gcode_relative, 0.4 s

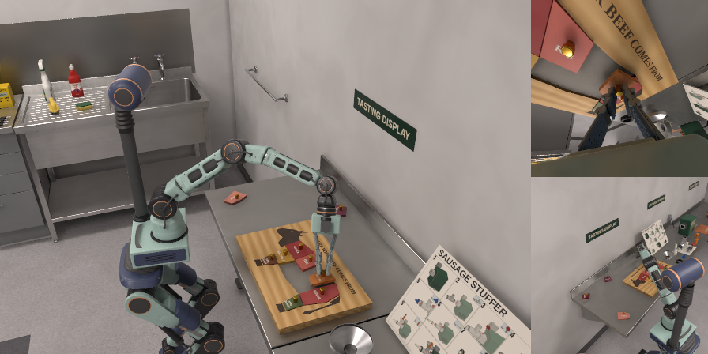R 545 -409 79, -16 -48 -86, 94 -33 1, 15. Base. Camera 155 -1556 1142, 15 85 -50, 98 -19 -2

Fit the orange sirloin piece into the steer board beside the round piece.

G91 G1 X0.0 Y0.5 Z-2.3 A0.0 B0.0 C0.0 S7.8
